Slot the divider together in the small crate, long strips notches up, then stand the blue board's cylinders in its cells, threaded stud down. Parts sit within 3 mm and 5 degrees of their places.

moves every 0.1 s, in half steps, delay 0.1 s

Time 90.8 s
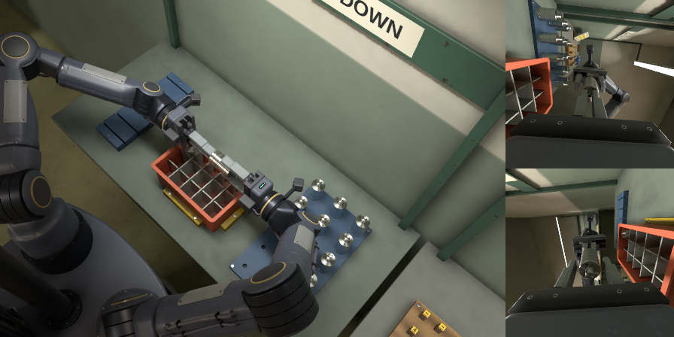C560 R494737384428500569500600500050e519679293 L487737390572500431501400500008e371714442

R536510468488500487500 L480504514514500514500
R538516470479500478500 L481506509521502522500
R532520478475500474500 L483508508525500526500
R524524485474500472500 L483508508528500526500
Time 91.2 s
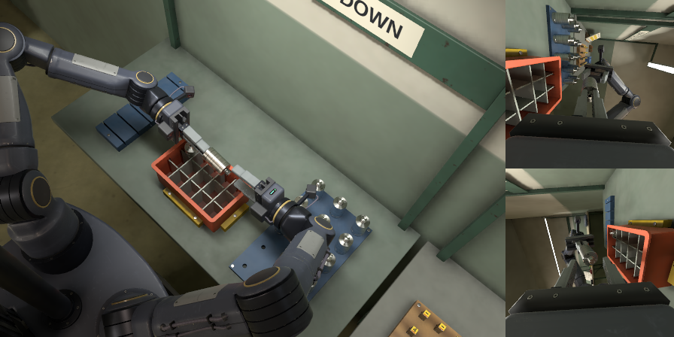C560 R501739378429514568510599490050e516676290 L483738393571517431512401489008e369702438

R523526486472500471500 L481508509528500529500
R523524486474500470500 L480508511528500529500
R526524487474500470500 L480506511526500528500
R526524487471500470500 L480506511526500528500
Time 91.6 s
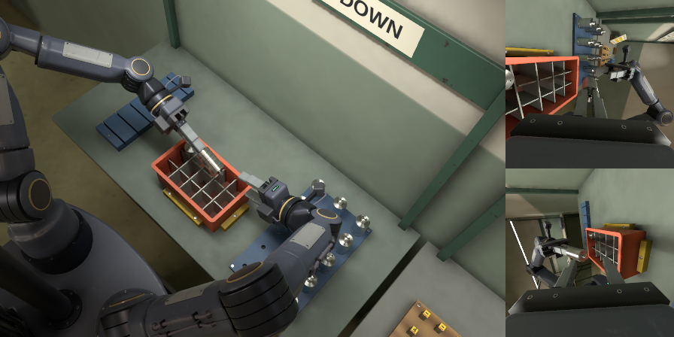C560 R507745375435544562532590470050e509669290 L479740396564547439534412468008e371679425

R527524485471500470500 L480508511528500529500
R524522485472500471500 L479506509528500529500
R526520484472500471500 L478506512528500526500
R526520484472500471500 L477506514526500528500
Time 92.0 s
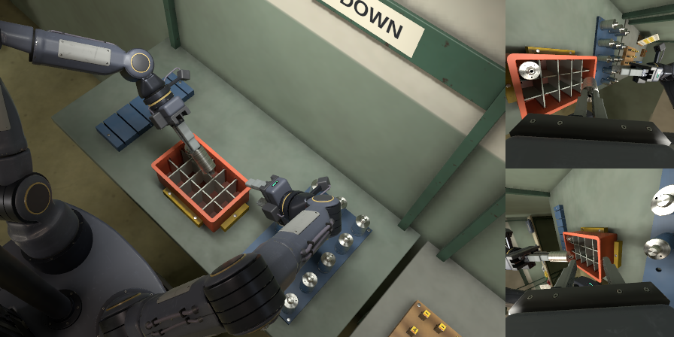C560 R513750372447568550549573453050e504665292 L475742398551570451551429451008e375668414

R527522485472500471500 L477506514526500528500
R529522484471500470500 L478504512528500529500
R527520482473500468500 L477504514528500529500
R527518482474500470500 L476502512526500528500
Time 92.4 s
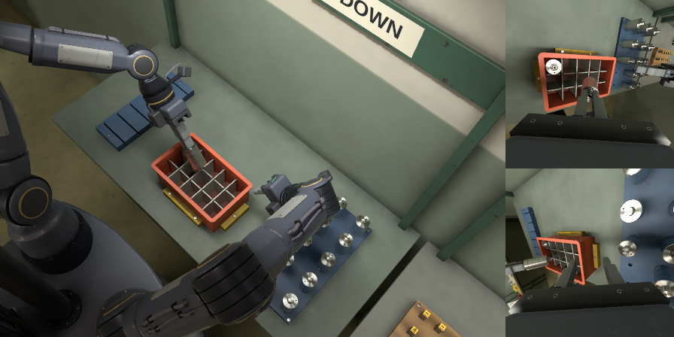C560 R519755369464586535563550440050e500663295 L471744402535587466563451440008e379663407

R527518482472500471500 L476502512526500528500
R527518482472500471500 L477502514526500528500
R527518482471500470500 L476502515528500529500
R527516482472500471500 L477504514526500528500
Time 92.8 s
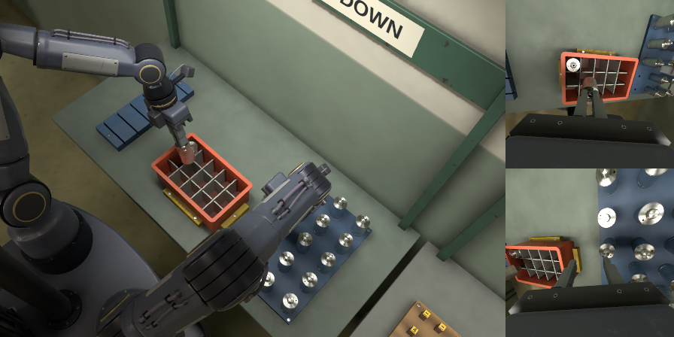C560 R525759365483597517570524433050e497661300 L466745405516597484570477433008e383661403

R526514484474500472500 L478508512525502526500
R520510486479500478500 L483514508519502520500
R514506489486500486500 L490518504515500513500
R507502493492500491500 L494516500508500506500
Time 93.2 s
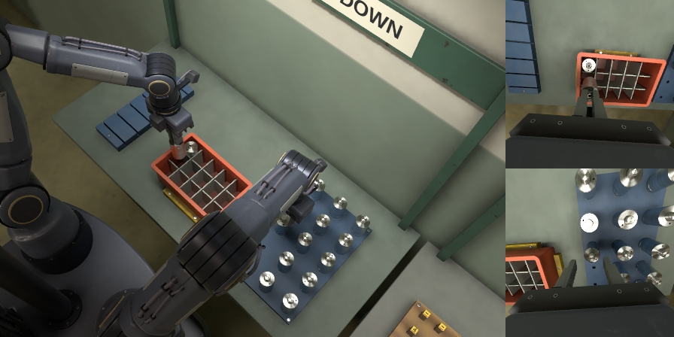C560 R530761363498600501572502431050e494661306 L463747407501600499572498431008e389661403

L497508497503500503500
hold
hold
hold
R499512501 L499508501
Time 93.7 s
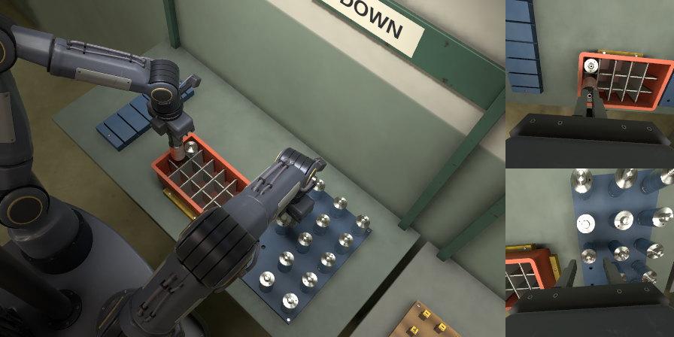C560 R530762362500600500572500431050e494661307 L463749407500600500572500431008e390661403

R498526504 L500518503
R499546501 L500532503
R500554500501502499500 L500538500e514512517
R499550499 L499544499
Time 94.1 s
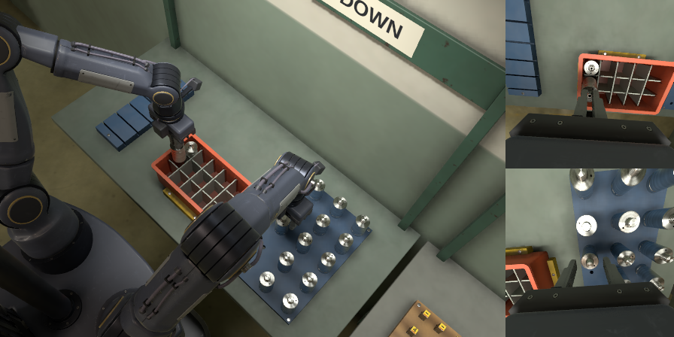C560 R530770363500600500572500431050e497663310 L463755407500600500572500431008e392662405

R497536500 L497546497
R499518499 L497546497
L499542499
R499498499 L500528500
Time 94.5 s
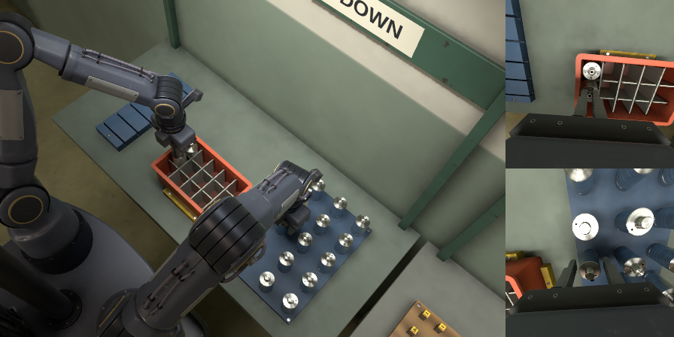C560 R530775363500600500572500430050e498665313 L463765407500600500572500431008e396665408

L499516499
hold
hold
hold
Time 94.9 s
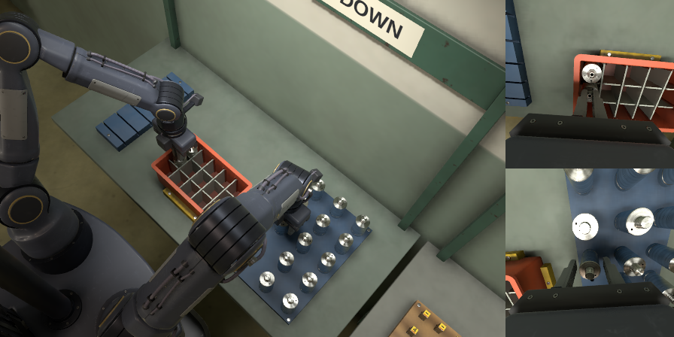C560 R530775363500600500572500430050e498665313 L463767407500600500572500431008e397665408

R499498499500500500460 L497500500500500500510
R499498499500500500460 L497500500500500500505
R499498499500500500460
R499498499500500500460
R499500499500500500490
R499500499500500500490
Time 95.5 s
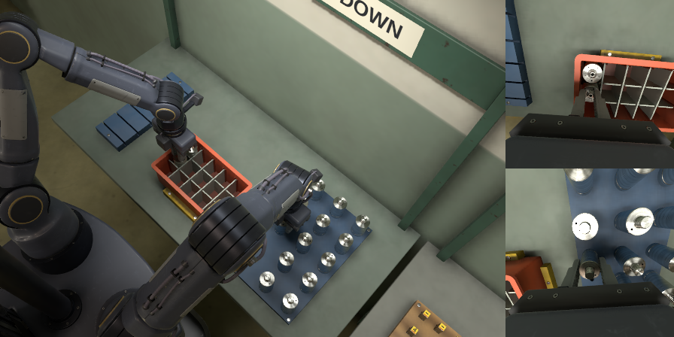C560 R530775363500600500572500430035e498665313 L463767407500600500572500431014e397665408

R499500499500500500490
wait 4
R497486500501500501500 L499488499
R497470500504500504500 L500472497497500497500
R497444503511500512500 L503456494490500490500
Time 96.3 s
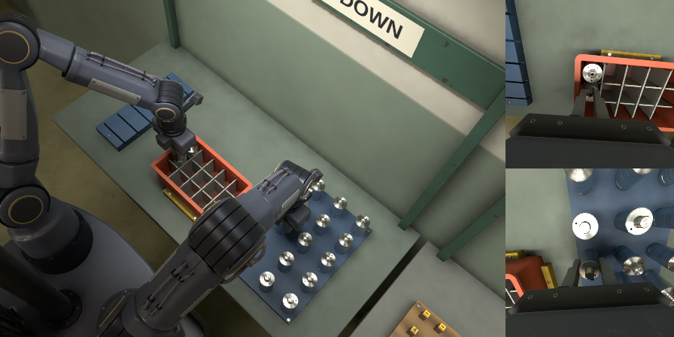C560 R530773363499600501572502430035e498664311 L463764407501600499572499431013e395665408

R493426504518500519500 L504452493482500481507
R490414507525500523500 L512460489475500474500
R487414507529498528500 L517472486472500471500
R483430511528498529500 L520480486472500471500
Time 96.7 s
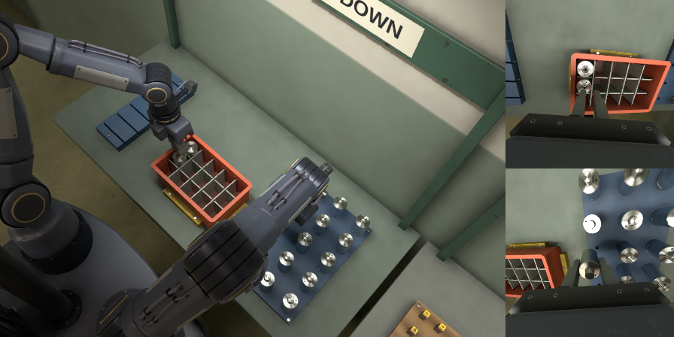C560 R528757364483597517570524433035e497661299 L465756405517597484570477433020e386664408

R476448515528500529500 L520482486472500471500
R464466520528500529500 L519482485472500471500
R460480522528500529500 L519482485472500471500
R457486522528500529500 L519482485472500471500e469528535
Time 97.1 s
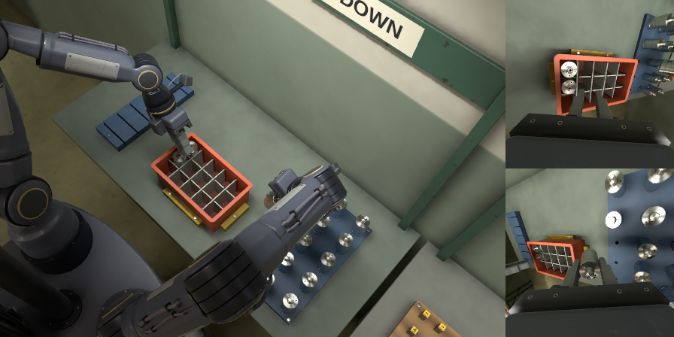C560 R523749368467588533564547439035e498662295 L469753403533589468564454438020e381665411

R458486520528500529500 L517480486472500471500
R458484520526500528500 L517480486472500471500
R458484520528500529500 L517480486472500471500
R458484520528500529500 L517480486472500471500
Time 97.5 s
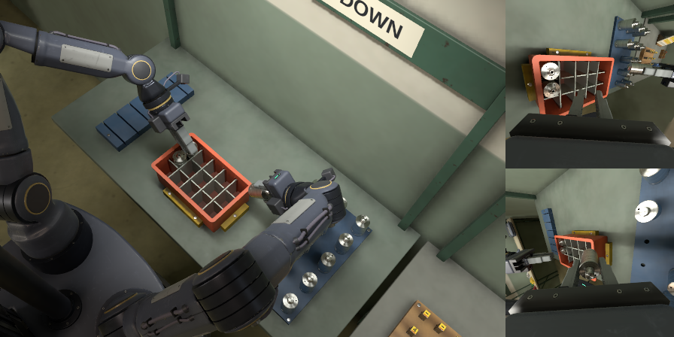C560 R515747372450572549552569450035e501663292 L473749400550572452552431450020e375671417

R461484520528500529500 L517478486472500471500
R461482520528500529500 L516478488472500471500
R461482517528500529500 L516478488472500471500
R461482517528500529500 L516478488471500470500
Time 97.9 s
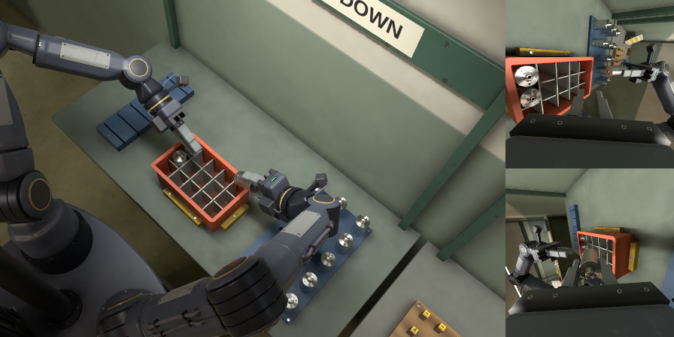C560 R506743378436546562533589468035e507668291 L477745398564547439534412468020e369685429

R461482517528498529500 L516476488472500471500
R461482517528498529500 L514476489472500471500
R463482516526500528500 L514476489472500471500
R464480515526500528500 L513478490474500472500
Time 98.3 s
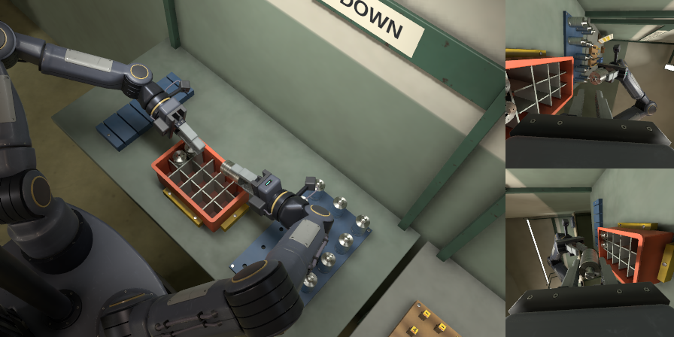C560 R499740381430523567517597484035e512672291 L480741396570524432517403484020e366697436

R469482513523500525500 L512480492477500475500
R479488509517500517500 L507484493483500483500
R484492504511500512500 L503490494488500487500
R492494500506500506500 L500494497
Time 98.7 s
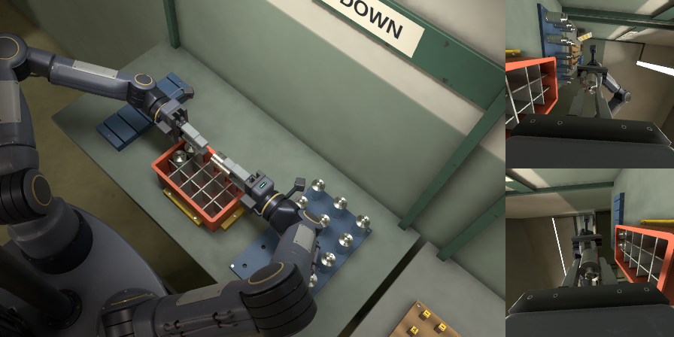C560 R494737384428501569501600499035e518679292 L483737395572501431501400500020e365716442

hold
R499498499
hold
L500500497
L509500489
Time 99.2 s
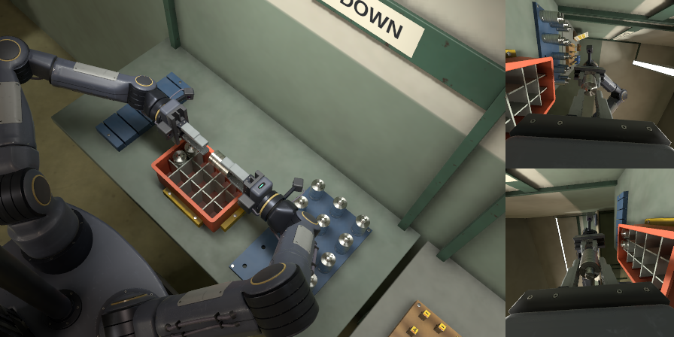C560 R493737384428500570500600500035e519679292 L483737395572500430500400500020e365717442

L515498481
L518498478
L516498482
L512500486
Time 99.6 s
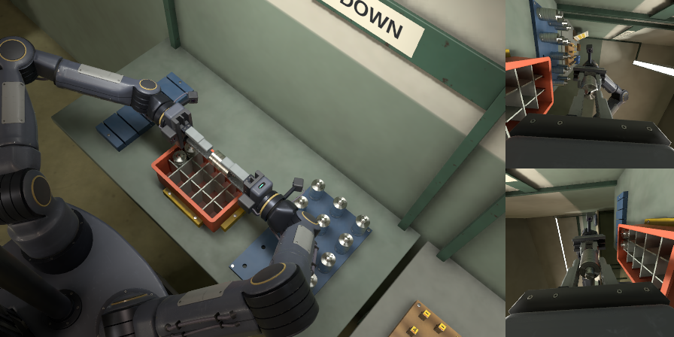C560 R493737384428500570500600500035e519679292 L486737391572500430500400500020e369718443

L507500490
L504498493
L502498496
hold
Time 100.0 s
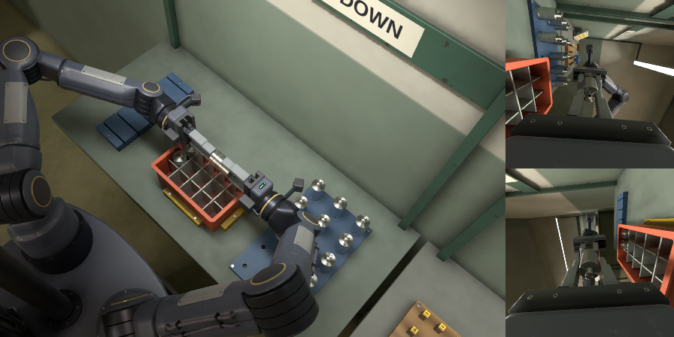C560 R494737384428500570500600500035e519679292 L488737390572500430500400500020e370718443

L500498497500500500479
hold
hold
hold
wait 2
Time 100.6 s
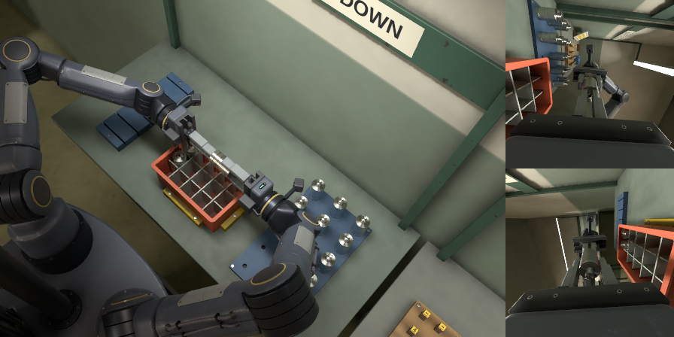C560 R494737384428500570500600500035e519679292 L488737390572500431500400500008e370718443

hold
hold
R497500500500500500515
hold
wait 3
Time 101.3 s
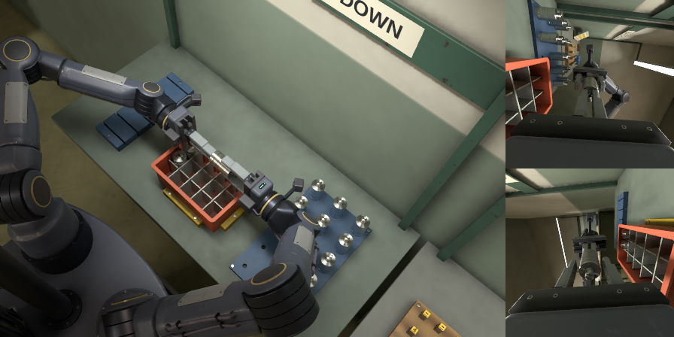C560 R494737384428500570500600500050e519680292 L488737390572500430501400500008e371718443

hold
R502500493 L491498503
R512500483 L483498511503500500500
R527502477496500496500 L477500514508500506500
R542508474488500487500 L476504509515500516500
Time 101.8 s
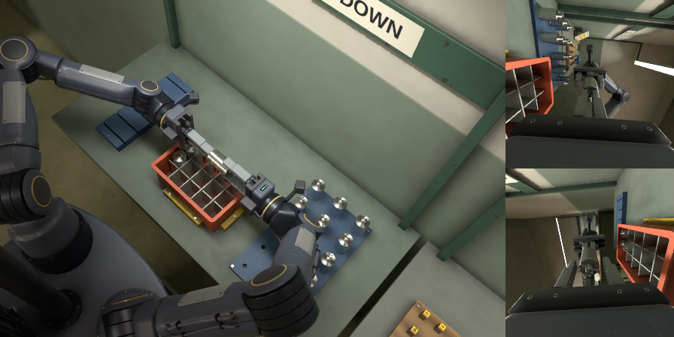C560 R496737382428501570501600499050e518679291 L485737392572503431502400498008e368715442

R546516479481498480500 L476508504521500522500
R541522488477498473500 L474508502525500526500
R535524497472500471500 L474508502526500528500
R533524499471502470500 L474508502528500529500
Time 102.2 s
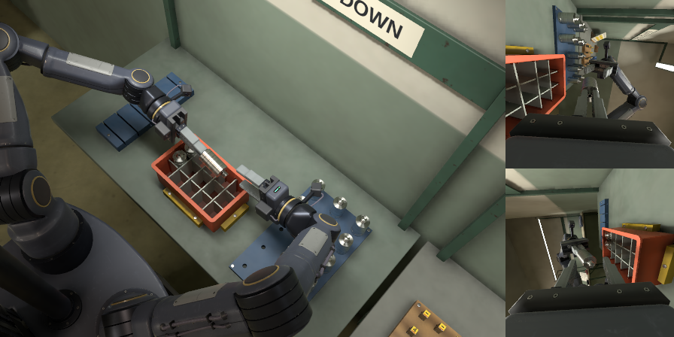C560 R505742379430524567518597483050e514674291 L480739393569527433520404481008e366695435

R534524498471500470500 L474508502528500529500
R534524498472500471500 L474506502526500528500
R535524497472500471500 L473506504526500528500
R535524497472500471500 L473508504528500529500
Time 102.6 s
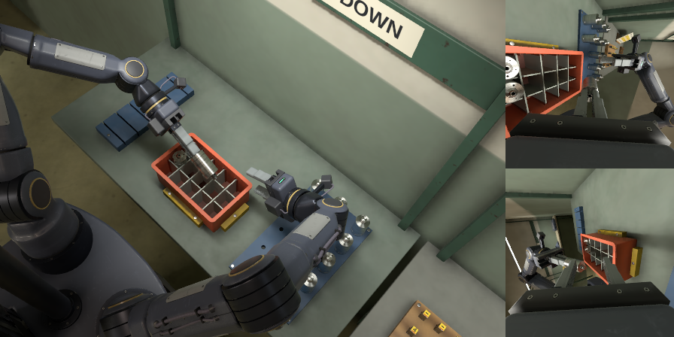C560 R513747379438551559537586464050e510670294 L475741394561553441539415463008e368677422

R535522497474500470500 L472508505528500529500
R537522495474500470500 L472506505528500526500
R537522495471500470500 L470504506528500526500
R537522495471500470500 L472504505528500529500
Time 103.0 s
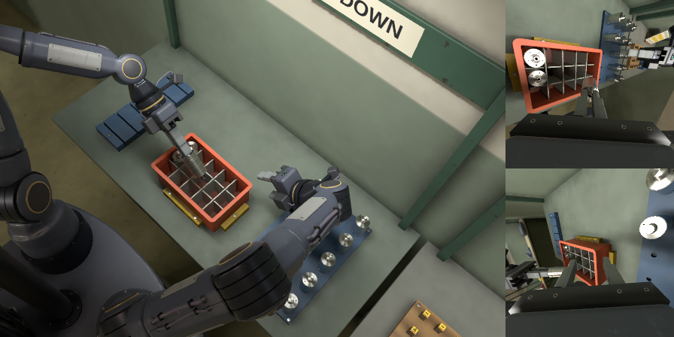C560 R521752378451574547553568449050e507668298 L470743395548575454554434448008e371666410

R537520495472500471500 L472504505528500529500
R538520494472500471500 L470504506528500529500
R538518494472500471500 L469504508526500528500
R538518494473500468500 L469504508526500528500
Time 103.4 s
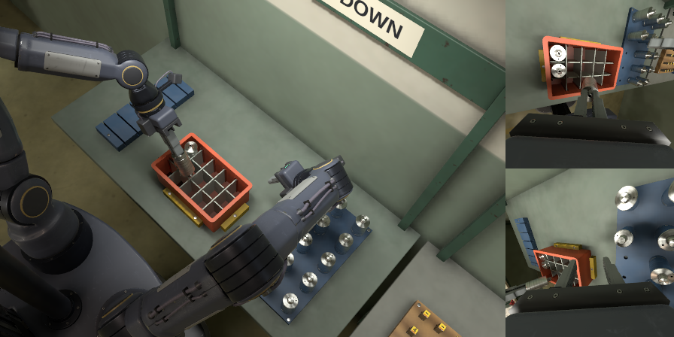C560 R529756377468590531565544438050e504667305 L464744397531590470565457437008e374661403

R538518494473500468500 L470502506526500528500
R538516494472500471500 L470500506528500529500
R538516494474502472500 L470504506526500528500
R536516494474500472500 L473508506525500526500
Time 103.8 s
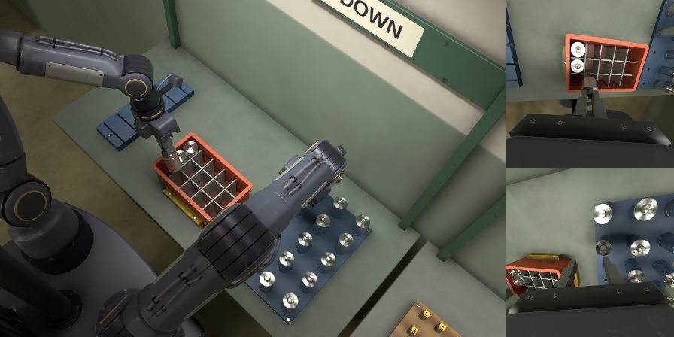C560 R537760376488599512571517432050e501667313 L458745398512599489571484432008e378659400

R528512495479500478500 L479514504519500520500
R518506496485500484500 L487518501514500514500e525506515
R510502496493500490500 L494516500507500507500
L497508500503500503500
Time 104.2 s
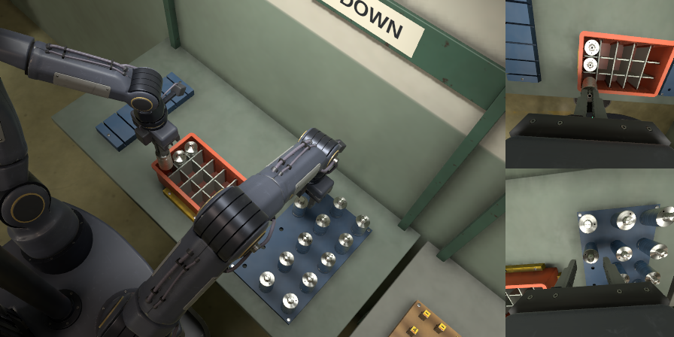C560 R542762375500600501572501431050e499668319 L455748399501600500572499431008e382660402

R499500499
hold
hold
R499510499 L500508500
R500524497499502501500 L499520501500502500500
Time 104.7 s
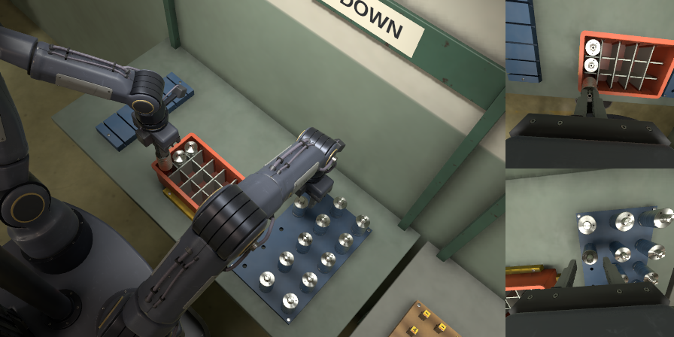C560 R542762375500600501572500431050e499668319 L455749399500600500572500431008e383660402

R500546497 L499532501
R500554500500500500500 L499538499
R497548500 L499542499
R497534497 L499546499
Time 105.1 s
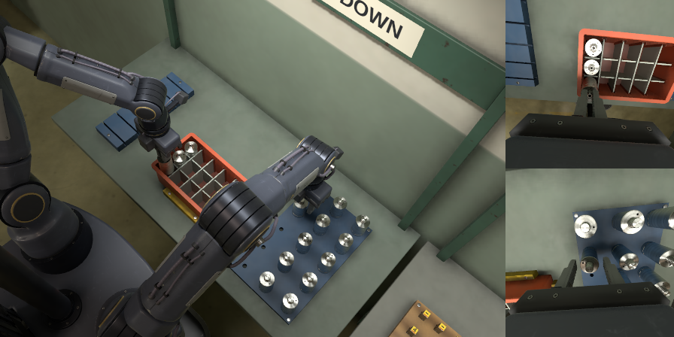C560 R542772375500600500572500431050e502671323 L455757400500600500572500430008e386662405

R497518497 L499546499
L499540499
L499528499
R499498499 L499516499
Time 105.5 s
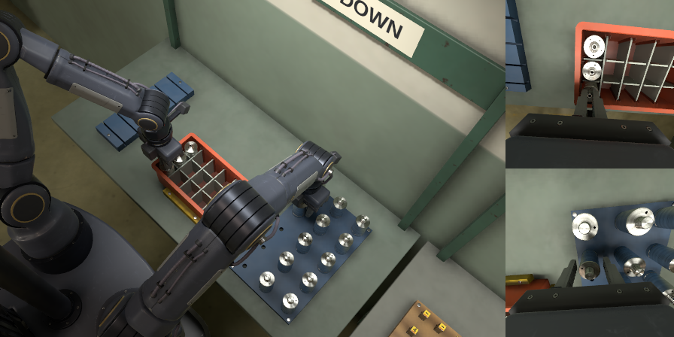C560 R542775375500600500572500431050e502672323 L455766400500600500572500430008e390664408

hold
hold
R500498500500500500460 L499502499500500500510
R500498500500500500460 L499502499500500500505
R499498499500500500460
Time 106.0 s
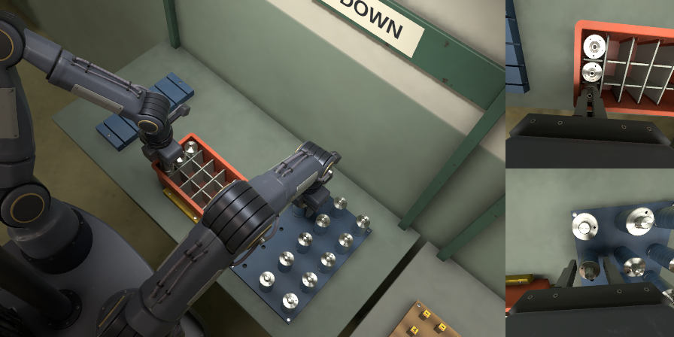C560 R542775375500600500572500431048e503672323 L455767400500600500572500430008e391664408

R499498499500500500460
hold
hold
hold
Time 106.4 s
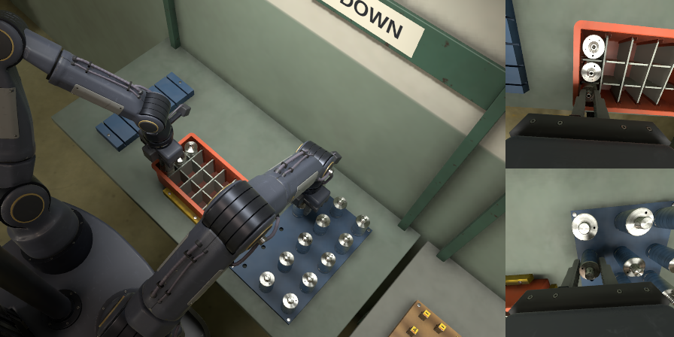C560 R542775375500600500572500431035e503672323 L456767399500600500572500430014e391664408

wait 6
R497486500 L496488498
R497468500503500503500 L496474498499500499500
R496444501512500510500 L502456496490500490500
R493428501519500520500 L506452494482500481508
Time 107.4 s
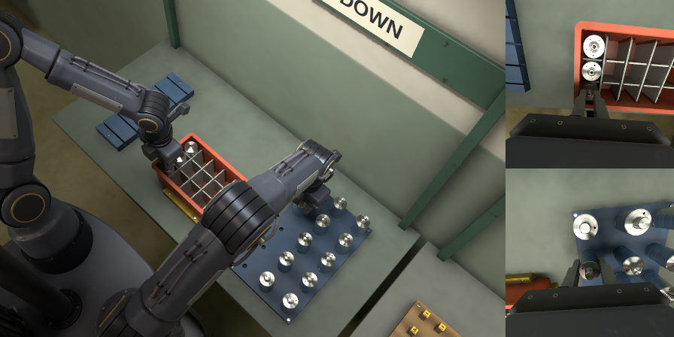C560 R542771376498600501572502431035e502670320 L455763399501600499572498430013e387663407

R490414504525500526500 L516458493477500475500
R487414507526500528500 L523472492474500472500
R477430508526500528500 L526482492472500471500
R467448509528500529500 L526484492471500470500
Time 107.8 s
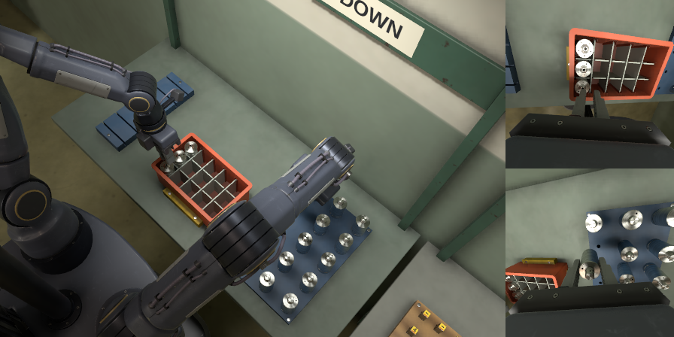C560 R540755377481596519569527433035e504668309 L459756398519597482569474433021e378663407

R455468507528500529500 L526482492472500471500e471522528
R449480507528500529500 L526482492472500471500
R445484508528500529500 L527480494472500471500
R446484510528500529500 L527480494472500471500
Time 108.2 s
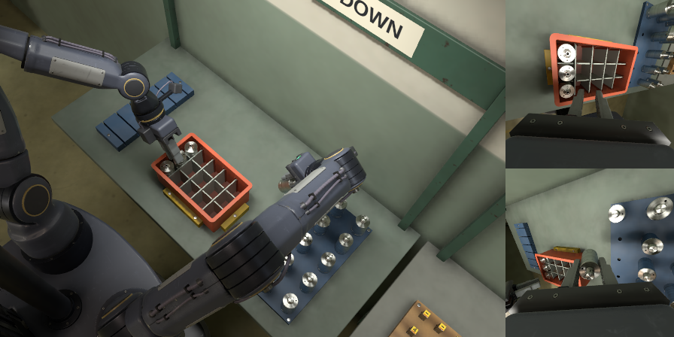C560 R531749379462585537561553441035e506668302 L465753397537585464561448441021e373667413

R445486508528500529500 L526480492472500471500
R446484507528500529500 L524480494471500470500
R446482507528500529500 L524478494471498470500
R448482506528500529500 L524478494472500471500
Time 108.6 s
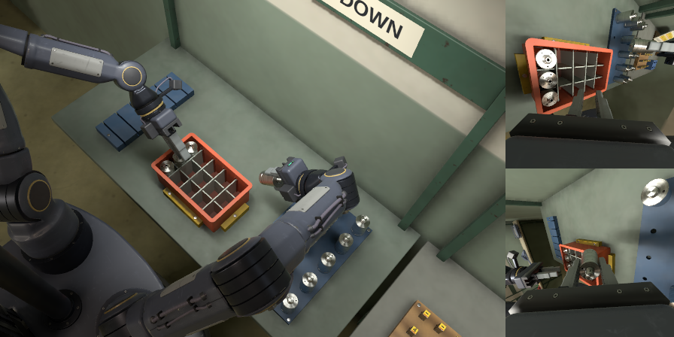C560 R520746381447567552548574453035e508669297 L470748396553567448548426453021e368677422

R448484506528500529500 L524478494472500471500
R448484506528500529500 L523478495472500471500
R448482506528500529500e519516493 L523478495472500471500e483592555
R449480504528498529500e518518496 L523476495472500471500
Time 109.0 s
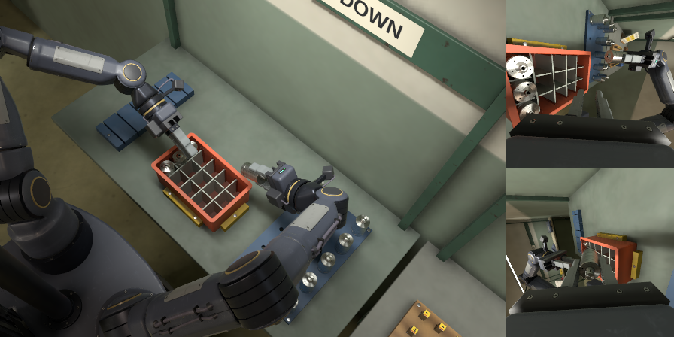C560 R509743383436543563531590470035e511671293 L475744395565544437531410470021e364692432

R448482503528498529500 L521476496472500471500
R450482503528500529500 L521476496472500471500
R455482502526500528500 L520478498474500472500
R458484502523500525500 L517480498477500475500
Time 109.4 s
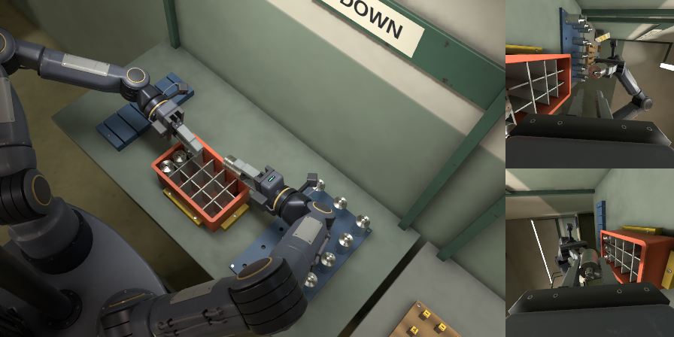C560 R499739384429516569512599489035e516676292 L480739394571517431512401488021e363713441

R467488501518500519500 L511484497482500481500
R480490499511500512500 L506490497489500488500
L503494497494500494500
hold
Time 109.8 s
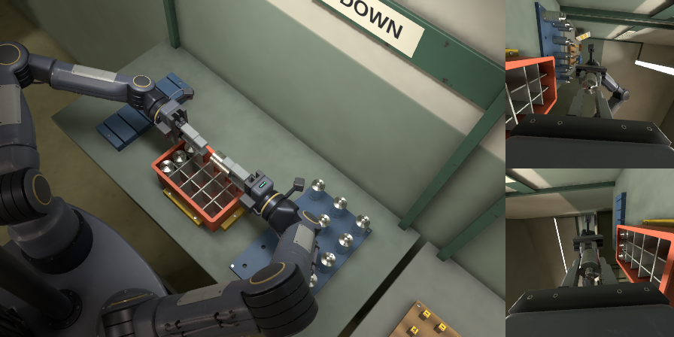C560 R493737384428500570500600500035e519680292 L483737394572500430500400500021e364723443

hold
hold
R499498499 L506500489
L515500481
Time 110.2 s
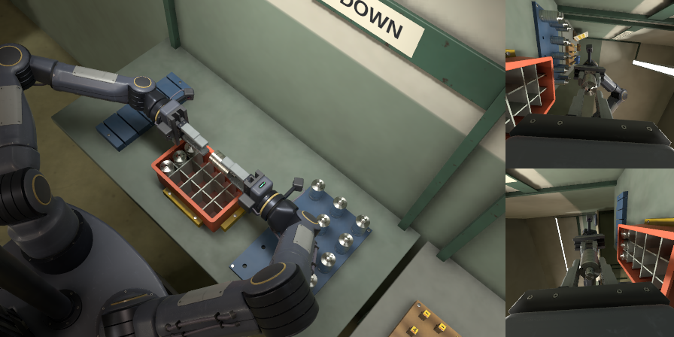C560 R494737384428500570500600499035e519680292 L483737394572500430500400500021e364724443

L520498478
R499498499501500501500 L516498482
L512498486
L507500490
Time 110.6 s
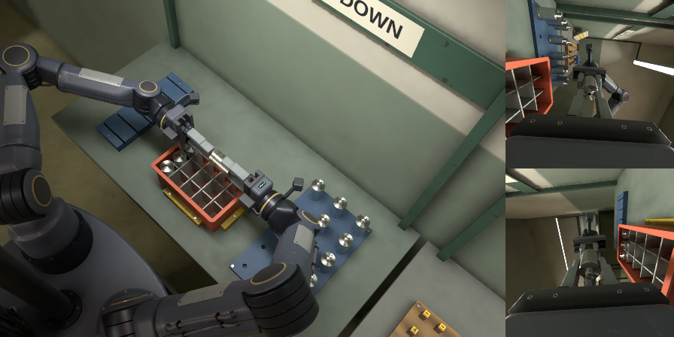C560 R494737384428500570500600500035e519680293 L487737390572500430500400500021e369724444

L504500493
R496498498
hold
L500498497500500500479
hold
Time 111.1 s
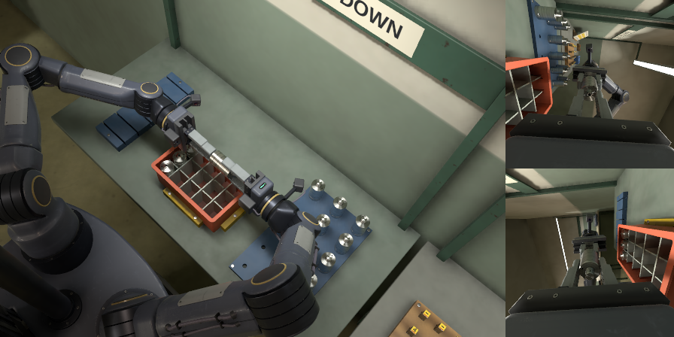C560 R494737384428500570500600500035e519680292 L487737390572500430500400500021e369724444

hold
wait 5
R494498500500500500515
hold
hold
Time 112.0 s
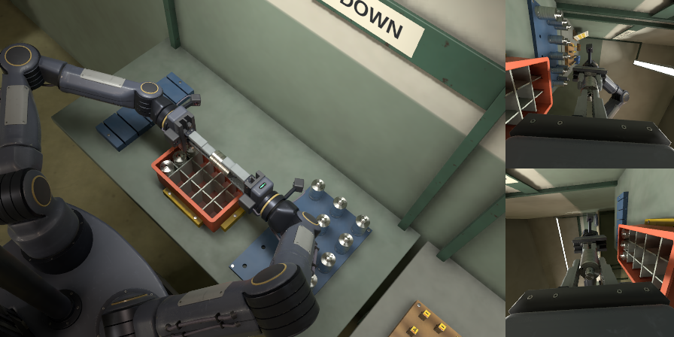C560 R494737384428500570500600500035e519680292 L487737390572500430500400500008e369724444

L502498496
hold
R499500499
R504500493 L493498504
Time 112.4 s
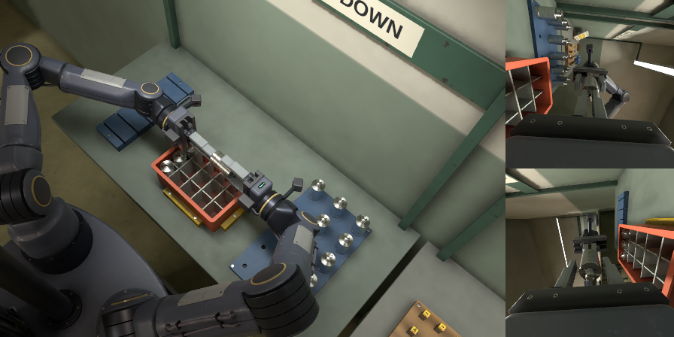C560 R493737384428500570499600500050e519680292 L488737389572500430500400500008e370724444

R515500483 L484498512501500501500
R529504478496500493500 L483500517507500507500
R546510479489498486500 L487504512517500515500
R553516486481498480500 L493506510523500522500
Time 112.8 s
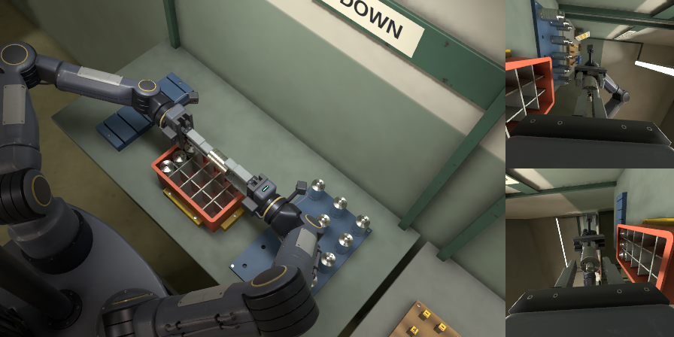C560 R498738381428503570502600498050e518679291 L485737392572505430504400497008e367717443

R551522498475500474500 L496508510526500528500
R544522508472500471500 L494506508526500528500
R544524508472500471500 L493506510526500528500
R544524508472502471500 L494508511526500528500
